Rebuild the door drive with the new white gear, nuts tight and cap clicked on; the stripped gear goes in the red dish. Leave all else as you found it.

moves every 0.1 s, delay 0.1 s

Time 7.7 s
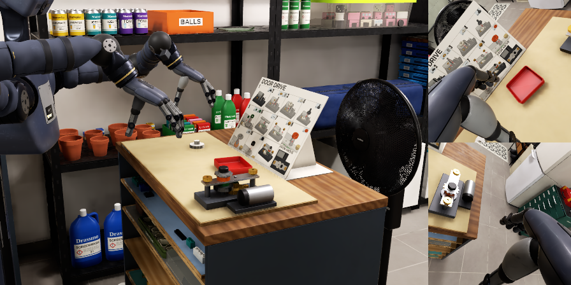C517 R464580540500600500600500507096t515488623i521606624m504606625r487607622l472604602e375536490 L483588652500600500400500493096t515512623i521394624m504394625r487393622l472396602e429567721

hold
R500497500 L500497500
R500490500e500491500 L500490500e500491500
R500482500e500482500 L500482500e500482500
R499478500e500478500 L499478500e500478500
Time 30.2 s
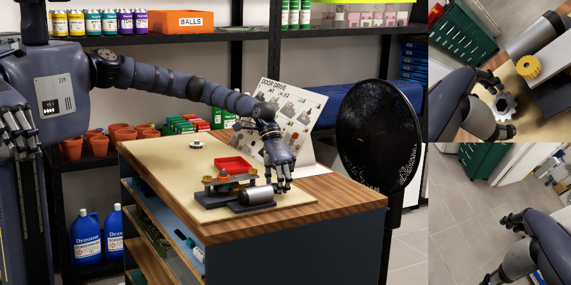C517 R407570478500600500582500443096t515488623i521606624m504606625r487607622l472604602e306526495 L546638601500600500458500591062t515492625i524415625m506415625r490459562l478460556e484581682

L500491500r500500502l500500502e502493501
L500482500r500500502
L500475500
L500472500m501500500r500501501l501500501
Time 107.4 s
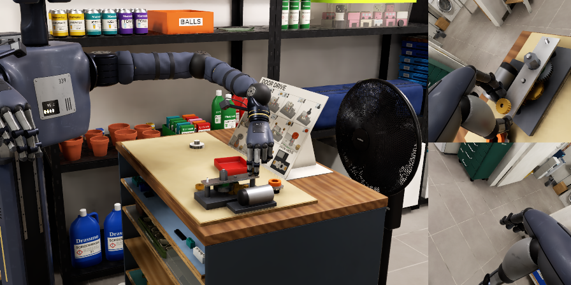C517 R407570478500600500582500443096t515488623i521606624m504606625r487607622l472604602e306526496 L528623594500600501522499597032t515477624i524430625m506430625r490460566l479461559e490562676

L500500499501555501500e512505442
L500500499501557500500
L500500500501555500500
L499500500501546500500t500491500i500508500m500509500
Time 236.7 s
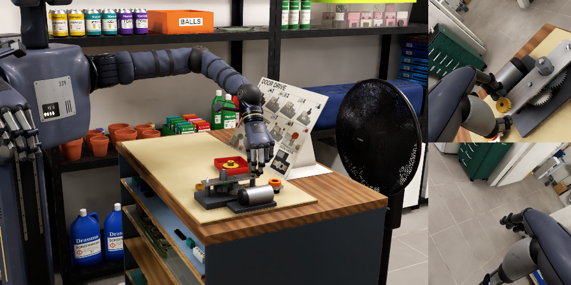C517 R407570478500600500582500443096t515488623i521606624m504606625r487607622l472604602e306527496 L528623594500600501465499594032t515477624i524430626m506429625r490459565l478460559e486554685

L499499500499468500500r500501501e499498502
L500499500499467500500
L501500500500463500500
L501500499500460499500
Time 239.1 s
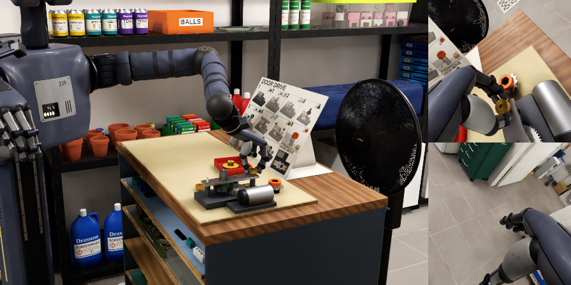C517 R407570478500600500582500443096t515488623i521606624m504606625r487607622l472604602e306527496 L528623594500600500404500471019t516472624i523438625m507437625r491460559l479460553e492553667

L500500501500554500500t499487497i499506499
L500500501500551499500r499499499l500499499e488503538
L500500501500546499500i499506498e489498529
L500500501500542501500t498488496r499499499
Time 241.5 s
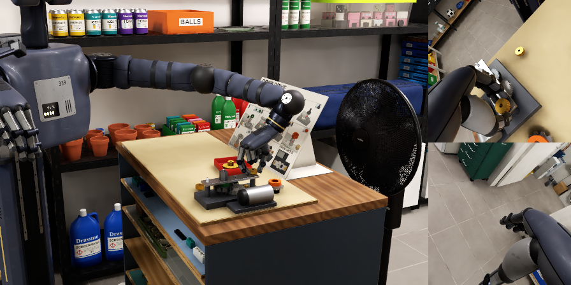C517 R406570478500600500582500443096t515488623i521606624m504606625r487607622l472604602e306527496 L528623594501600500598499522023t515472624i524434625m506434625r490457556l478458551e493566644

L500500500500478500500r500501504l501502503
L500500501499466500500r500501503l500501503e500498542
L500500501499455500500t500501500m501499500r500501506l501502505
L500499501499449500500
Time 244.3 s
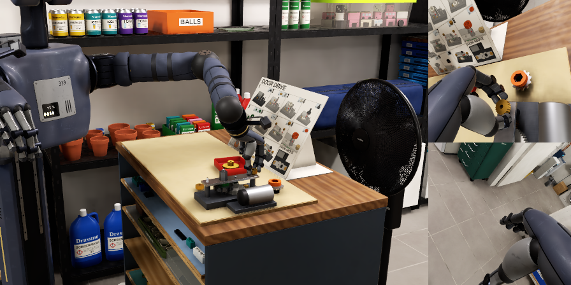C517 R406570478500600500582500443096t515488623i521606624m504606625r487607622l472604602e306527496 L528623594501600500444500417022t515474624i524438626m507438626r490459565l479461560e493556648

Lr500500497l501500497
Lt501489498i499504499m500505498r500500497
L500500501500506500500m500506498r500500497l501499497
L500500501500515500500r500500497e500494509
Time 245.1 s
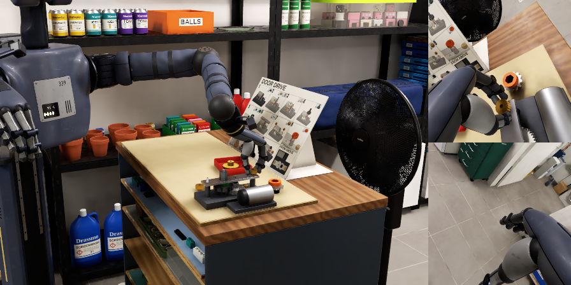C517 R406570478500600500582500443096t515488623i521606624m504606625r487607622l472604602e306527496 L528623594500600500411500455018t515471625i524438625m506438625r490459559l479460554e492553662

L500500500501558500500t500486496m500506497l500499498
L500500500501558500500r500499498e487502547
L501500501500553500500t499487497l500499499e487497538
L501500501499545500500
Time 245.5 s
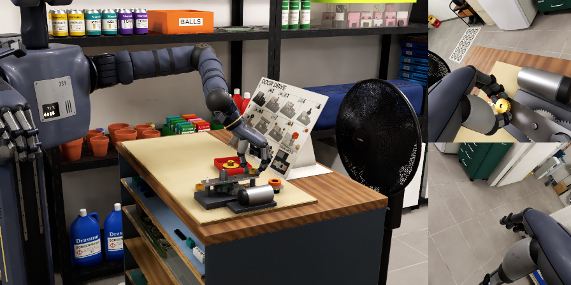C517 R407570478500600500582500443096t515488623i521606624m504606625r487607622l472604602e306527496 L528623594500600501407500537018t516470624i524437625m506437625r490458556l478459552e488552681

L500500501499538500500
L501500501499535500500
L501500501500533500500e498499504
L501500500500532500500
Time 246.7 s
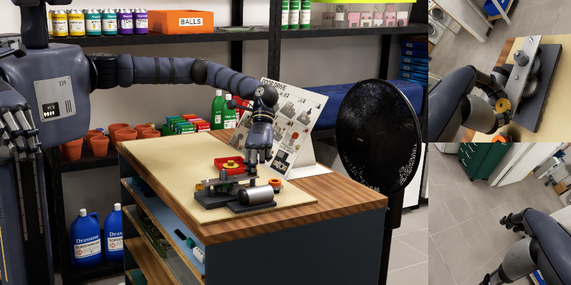C517 R406570478500600500582500443096t515488623i521606624m504606625r487607622l472604602e306527496 L528623594501600500535499594018t516470624i524437625m506437625r490457556l478458551e490566675

hold
hold
L500500500500510501500t497486495i499508498m500508497
L500500500500521501500t498482494i499510497m500510496
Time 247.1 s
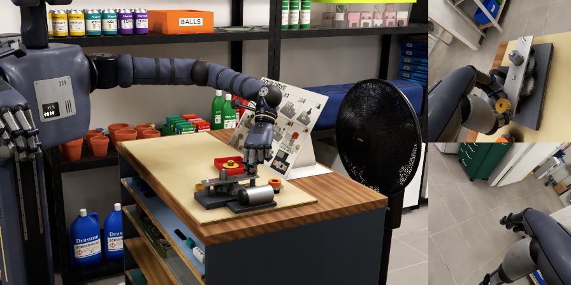C517 R406570478500600500582500443096t515488623i521606624m504606625r487607622l472604602e306527496 L528623594501600500540499592018t516470624i524437625m506437626r490457556l478458551e490566673

L501500500500526500500
L500500500501526500500t498481494
L500500500501526500500m499510496
L500500500501526500500
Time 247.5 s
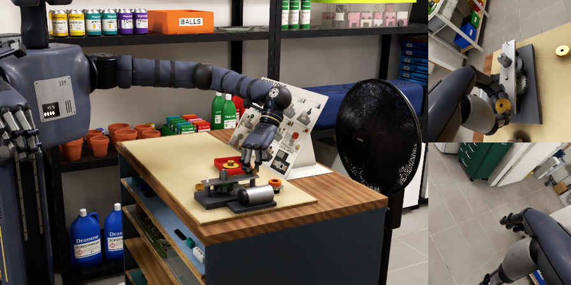C517 R407570478500600500582500443096t515488623i521606624m504606625r487607622l472604602e306527496 L528623594501600500571500571017t515470624i524437625m507437625r490457556l478458551e493568661

L500500500500526500500
L500500500500526500500
L500500500501526500500
L500500500501524500500e499496469
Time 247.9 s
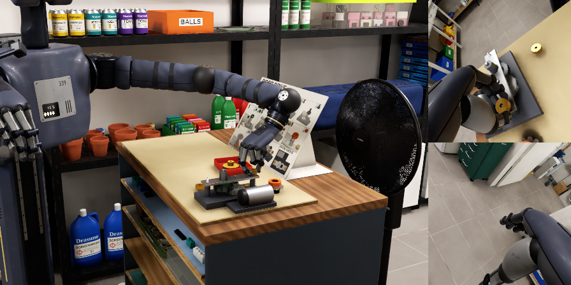C517 R407570478500600500582500443096t515488623i521606624m504606625r487607622l472604602e306527496 L528623594500600499592500539017t517470624i525437625m506438625r490457556l478458551e493568648

L500500500501515500500
hold
Lt493481493
hold
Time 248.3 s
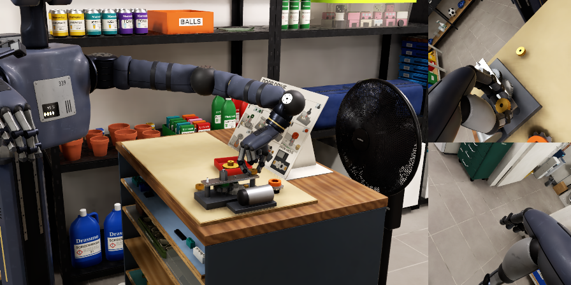C517 R406570478500600500582500443096t515488623i521606624m504606625r487607622l472604602e306527496 L528623594500600500597500522017t519469624i525437625m505438625r490457556l478458551e493567643

L500500500500502500500
L500500500500507500500
L500500499500512500500t493482494i498508498
L500500499500515500500
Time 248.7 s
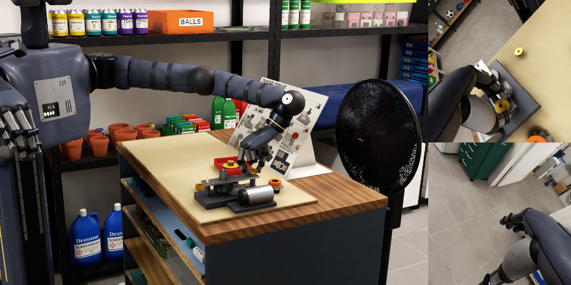C517 R407570478500600500582500443096t515488623i521606624m504606625r487607622l472604602e306527496 L528623594500600500599500516016t518469624i524438625m506437626r490457556l478458551e493567640

L500500499500515500500t492482493
L500500500501510500500
hold
hold
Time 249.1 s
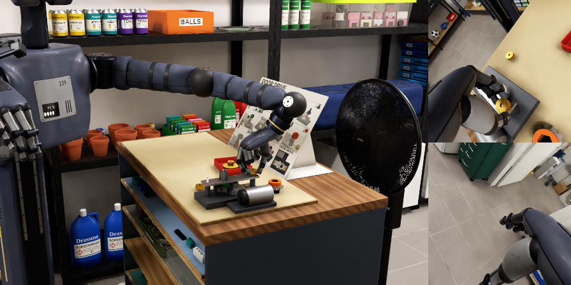C517 R407570478500600500582500443096t515488623i521606624m504606625r487607622l472604602e306527496 L528623594500600500600500499017t513470624i524437625m506438625r490457556l478458551e492567635

Lt498486496i499508498m500507498
Lt499495499i500503499m500502499
Lt500501500i500499500m500499500
Lt500502500i500498500m500498500
Lt499503500i500497500m500497500
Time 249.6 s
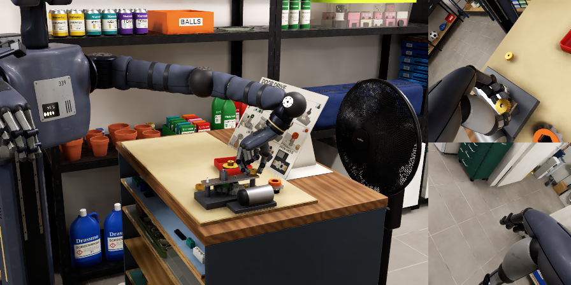C517 R406570478500600500582500443096t515488623i521606624m504606625r487607622l472604602e306527496 L528623594500600501600500499021t514472624i524435625m505436626r490457556l478458551e492567635

Lt499504500i500496500m500496500
Lt500507500i500492500m500490500r500502503l500501501
Lt501506500i499494500m501492500r500501503l501502505
Lm501496500r500502507l500501504
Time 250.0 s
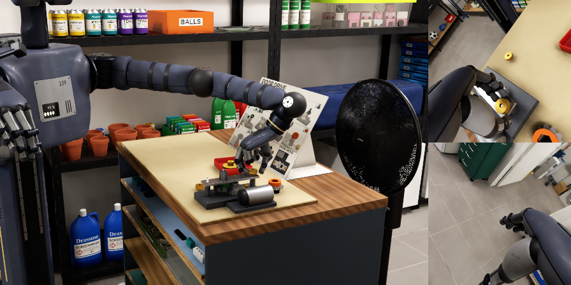C517 R407570478500600500582500443096t515488623i521606624m504606625r487607622l472604602e306527496 L528623594500600501600500499036t514478624i524428625m506427626r490458558l478460553e492567635

Lr500500504
L500498500i500499500r500500503l500500502
L500491500t501500500r500500502
L499483500499498499500r500500502l501500502
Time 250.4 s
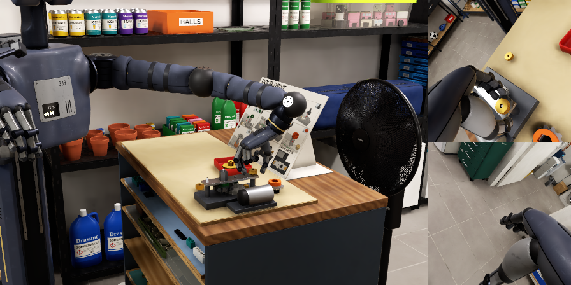C517 R407570478500600500582500443096t515488623i521606624m504606625r487607622l472604602e306527496 L528622594500600501600500499038t514480624i524427625m506427626r490459563l478460557e492566636

L494480502499488499500r500500502
L489483504500477500500l500500502e504491544
L483492506500465500500r500501501l500500501e502495560
L479502507499457500500e496502572
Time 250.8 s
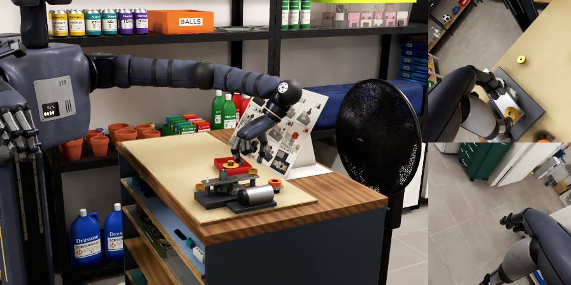C517 R407570478500600500582500443096t515488623i521606624m504606625r487607622l472604602e306527496 L524615595502600501595498530038t515480624i524427625m506427626r490459565l478460559e494563653

L477506507498453501500l501501501e490505573
L477506506498452501500e485501567
L477507506499452501500
L477506506499453500500
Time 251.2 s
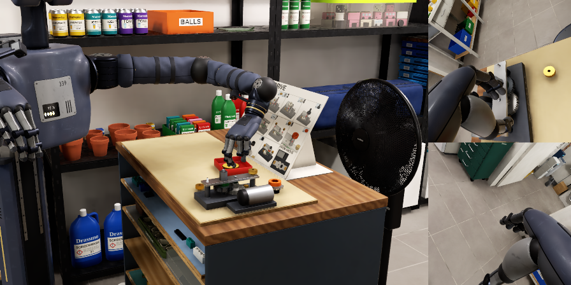C517 R407570478500600500582500443096t515488623i521606624m504606625r487607622l472604602e306527496 L515618598501600501554498584038t515480624i524427625m506427626r490460566l479461560e488564682

L479506506498456500500
L481506506498460500500
L482507505499463500500
L483508504499465500500
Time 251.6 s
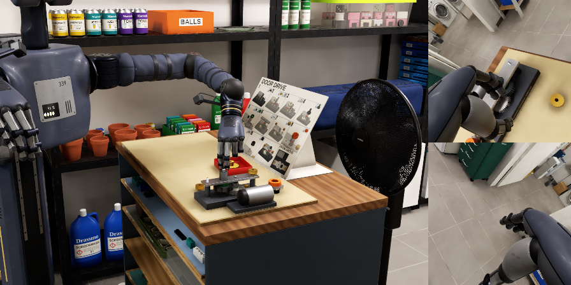C517 R406570478500600500582500443096t515488623i521606624m504606625r487607622l472604602e306527496 L506621601501600501495499600038t515480624i524427625m506427626r490460566l479461560e479563698

L483509504499466501500
L483510504499466501500
L484512504500466500500
Re500499500 L485513504500466500500e501514497
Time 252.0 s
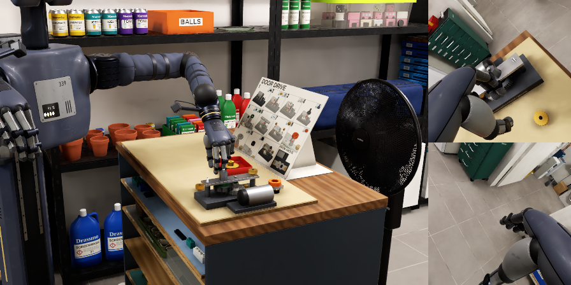C517 R406570478500600500582500443096t515488623i521606624m504606625r487607622l472604602e306527496 L499625603500600501448500585038t515480624i524427625m506427626r490460566l479461560e476564702

L483515504500461500500e506521491
L481518505500456500500
L483515504499460499500
L486511503500469499500
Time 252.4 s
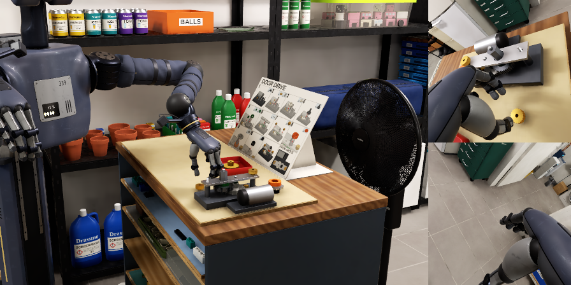C517 R407570478500600500582500443096t515488623i521606624m504606625r487607622l472604602e306527496 L491632605500600499409500542038t515480624i524427625m506427626r490460566l479461560e480573695

L492507502500482499500
hold
L500501501501499500500
hold
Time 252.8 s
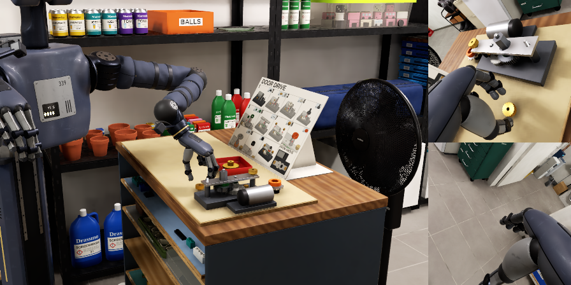C517 R407570478500600500582500443096t515488623i521606624m504606625r487607622l472604602e306527496 L489634605501600499404501527038t515480624i524427625m506427626r490460566l479461560e482576691

hold
L500506500501500501500
L500513501501500502500
L500515501
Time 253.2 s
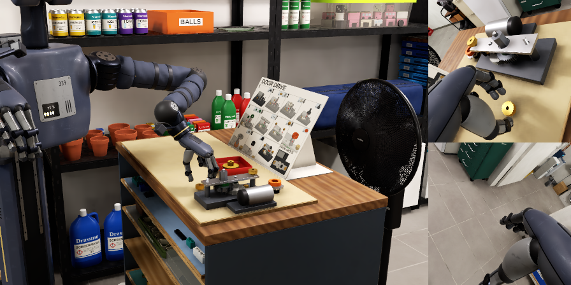C517 R406570478500600500582500443096t515488623i521606624m504606625r487607622l472604602e306527496 L489637605500600501404500527038t515480624i524427625m506427626r490460566l479461560e482576691

L500513500
L500508500
hold
hold
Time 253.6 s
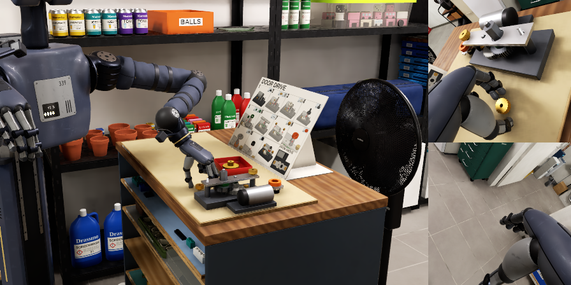C517 R406570478500600500582500443096t515488623i521606624m504606625r487607622l472604602e306527496 L489640605500600501404499527038t515480624i524427625m506427626r490460566l479461560e482578690

Lt500496500i500504500m500505500
L500500500t500488500i500512500m500513500
Li500512500
Lt500497500i500502500m500502499
Lt501489497i499504498m500504497r500500498l500499498
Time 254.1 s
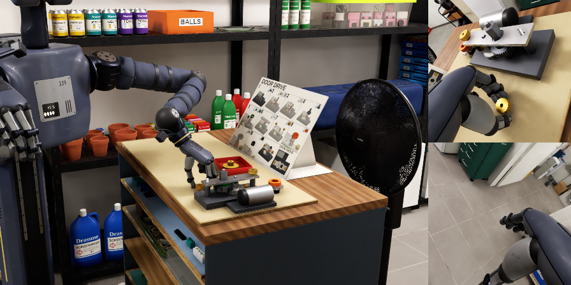C517 R407570478500600500582500443096t515488623i521606624m504606625r487607622l472604602e306527496 L489640605500600501404499527020t515471625i524436626m506436626r490460566l479461560e482578690

Lt502480494i498509497m499509496r500500497l501500497
Lt502477492i498512497m499511496r500500497l501500497
Li498512496r500500497l501500498
Lt502478492i498513496m500511496r500500497l501500498
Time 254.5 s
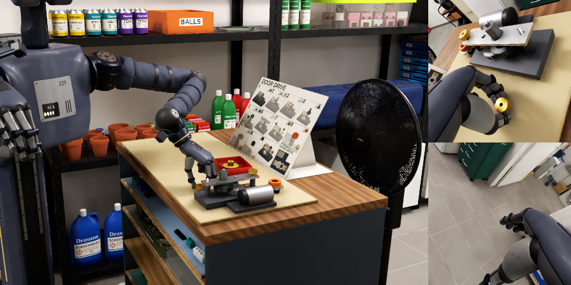C517 R407570478500600500582500443096t515488623i521606624m504606625r487607622l472604602e306527496 L489640605499600501404499527017t515469624i523436625m506437625r490460563l479461556e482578690

Lr500500497l500500498
Lr500500497l500500498
L500498500
L500492500r500499498l500499498
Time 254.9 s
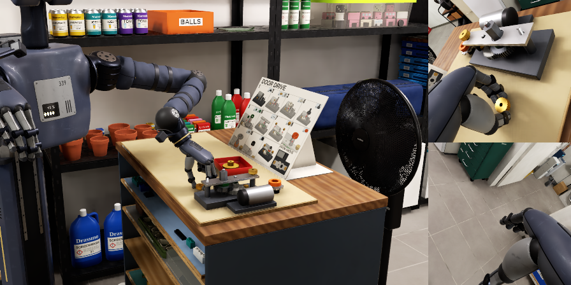C517 R407570478500600500582500443096t515488623i521606624m504606625r487607622l472604602e306527496 L489640605499600501404499527017t515469624i523436625m506437625r490460559l479461554e482578690

L501483497
L503475488e508490489
L506470477r500499498l500499499
L509466467
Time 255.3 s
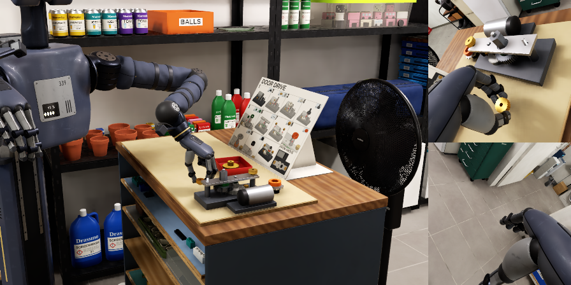C517 R406570478500600500582500443096t515488623i521606624m504606625r487607622l472604602e306527496 L490632602500600500404499527017t515469624i523436625m506437625r490459558l478460552e485574686

L510466460
L510472460r500498499l500499499
L509482464
L506493473
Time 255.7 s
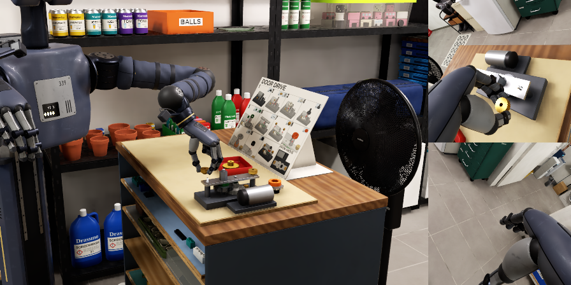C517 R407570478500600500582500443096t515488623i521606624m504606625r487607622l472604602e306527496 L494619586499600501404499527017t515469624i523436625m506437625r490458556l478458551e491573669

L504500482
L503502491
hold
hold
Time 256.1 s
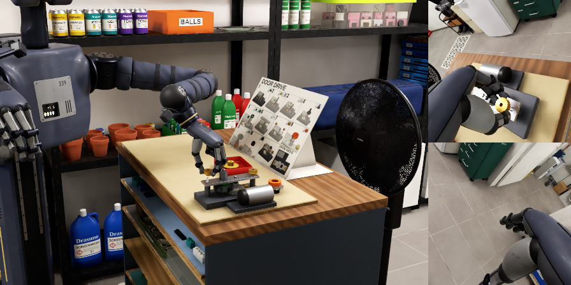C517 R407570478500600500582500443096t515488623i521606624m504606625r487607622l472604602e306527496 L496619579499600501404499527017t515469624i523436625m506437625r490457556l478458551e492573664

L499500501
hold
L498502501499500500500
L497503501499500499500
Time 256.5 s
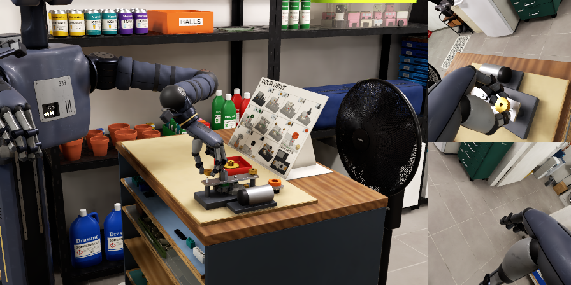C517 R407570478500600500582500443096t515488623i521606624m504606625r487607622l472604602e306527496 L496619579499600501404499527017t515469624i523436625m506437625r490457556l478458551e492574665

L497504501
L499504500
L500505500
L500505500t501478492
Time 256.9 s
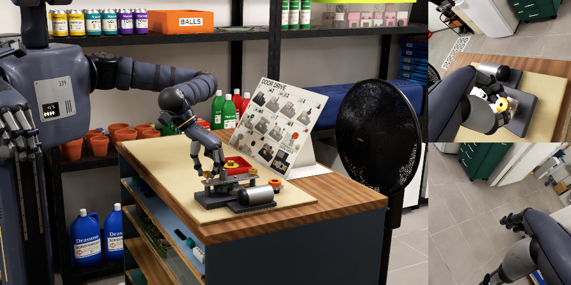C517 R407570478500600500582500443096t515488623i521606624m504606625r487607622l472604602e306527496 L495621579500600500404500527017t515469624i523436625m506437625r490457556l478458551e491575665

L500506501
L499505500
L499503500
hold
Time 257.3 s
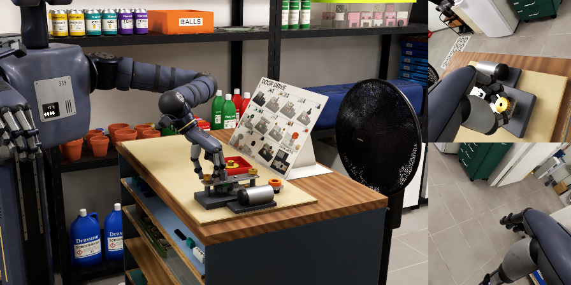C517 R407570478500600500582500443096t515488623i521606624m504606625r487607622l472604602e306527496 L495623579501600500404501527017t514469624i523436625m506437625r490457556l478458551e491576665

hold
L499501500500509500500t502481494i499511497m500509497e499496508
L499501501500520500500t501483495i499510497m500508497
L500501501500532501500t501485495i499509497
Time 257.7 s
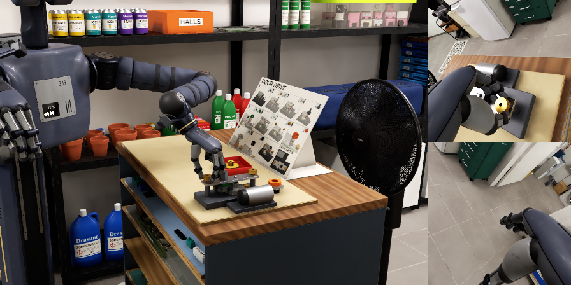C517 R407570478500600500582500443096t515488623i521606624m504606625r487607622l472604602e306527496 L495623579501600500408501540017t514469624i524436625m506436626r490457556l478458551e491574669

L500502501500542501500t501486495m500508497
L500502501500547500500t501487496i499508498m500507498e491488533
L499502501500548500500e494478523
L499502501500545500500t502488497i499507498e497473515
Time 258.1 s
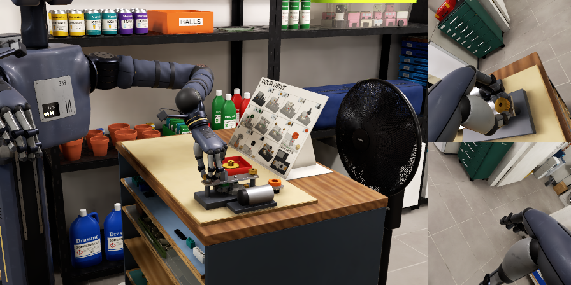C517 R407570478500600500582500443096t515488623i521606624m504606625r487607622l472604602e306527496 L495623579500600500452500588018t514469624i524436625m506436626r490457556l478458551e488568681

L500501501500540501500
L500501501500538501500
L500502501500538500500m500506498e503501492
L500502501499538500500e505501486
